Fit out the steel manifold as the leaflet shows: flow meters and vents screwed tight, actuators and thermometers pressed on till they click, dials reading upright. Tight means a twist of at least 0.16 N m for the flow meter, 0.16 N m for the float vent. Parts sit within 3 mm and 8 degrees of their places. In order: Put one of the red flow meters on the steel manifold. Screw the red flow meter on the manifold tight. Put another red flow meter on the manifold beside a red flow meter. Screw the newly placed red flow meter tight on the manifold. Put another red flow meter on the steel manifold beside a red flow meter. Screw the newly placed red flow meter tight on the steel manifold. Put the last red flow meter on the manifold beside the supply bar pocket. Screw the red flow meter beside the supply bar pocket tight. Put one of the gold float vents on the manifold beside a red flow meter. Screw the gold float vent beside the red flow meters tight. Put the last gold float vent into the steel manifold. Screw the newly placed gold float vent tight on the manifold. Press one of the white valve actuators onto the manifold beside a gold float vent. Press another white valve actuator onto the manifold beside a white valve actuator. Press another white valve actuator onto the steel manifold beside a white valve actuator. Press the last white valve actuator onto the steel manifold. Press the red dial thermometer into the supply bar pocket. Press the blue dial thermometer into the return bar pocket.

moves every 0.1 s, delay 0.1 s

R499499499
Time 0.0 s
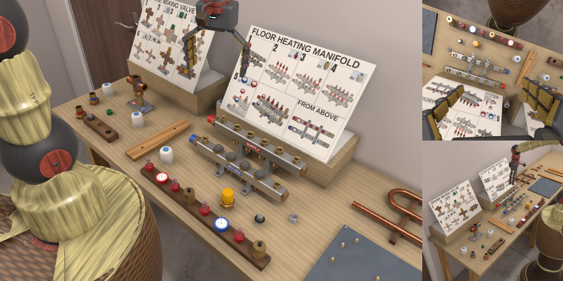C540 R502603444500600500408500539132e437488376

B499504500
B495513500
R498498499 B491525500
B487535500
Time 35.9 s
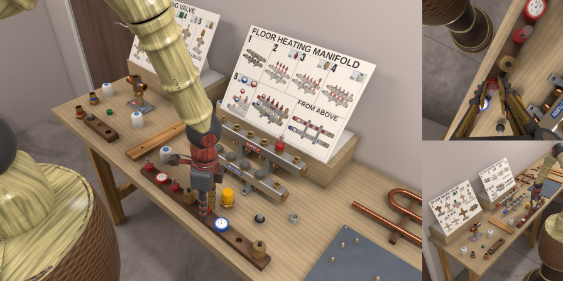C540 R493680390500600500524501597026e452515378

R498489499
R498478499
R499460500
R499449501500496500500
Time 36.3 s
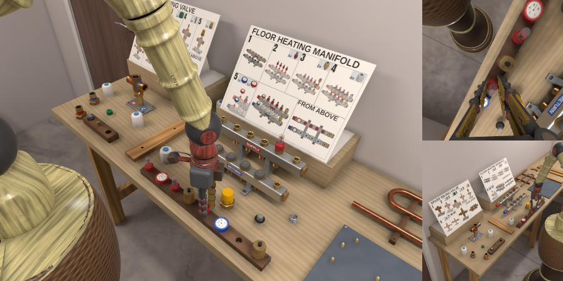C540 R493675390500600500524500597025e446510377

R504448506500483500500
R509456512500468501500
R516466519500455501500
R522472525500447501500
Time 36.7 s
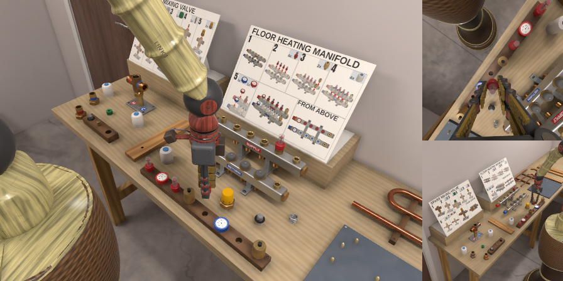C540 R495657392501600500502500600025e437502375

R525478529500443500500
R526482531500443500500
R525486531500443500500
R526488532501443499500
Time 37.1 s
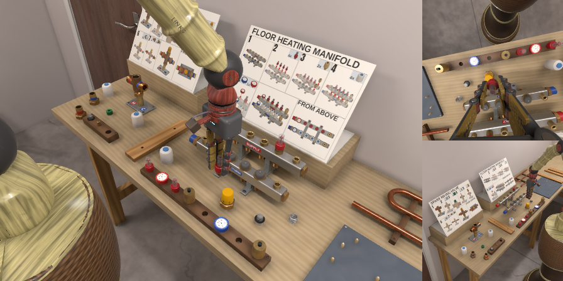C540 R505649404499600500432500574025e438502379

R526491532501443499500
R527493533501443499500
R527494533500442500500
R527495533500442500500
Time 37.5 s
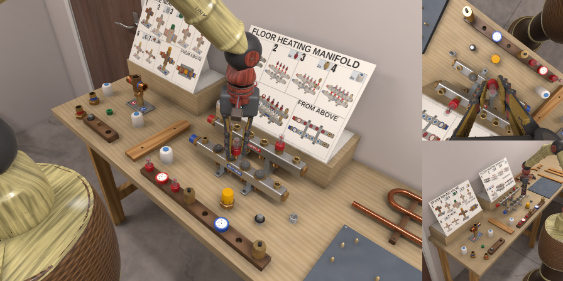C540 R518645419499600500400499493025e447507387

R526496532501443499500
R525497530501443499500
R522497526501443499500
R518498522501443500500
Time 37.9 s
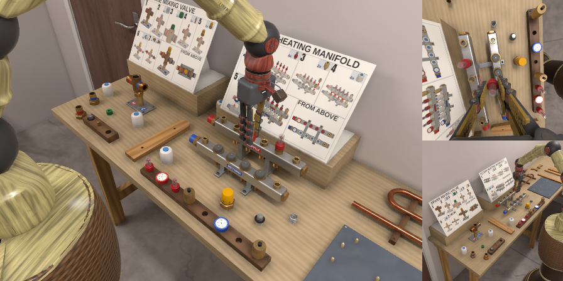C540 R528645430499600499429499430025e452512392

R513500517501443499500
R508502511501445499500
R504503506501456499500
R501502502500470500500
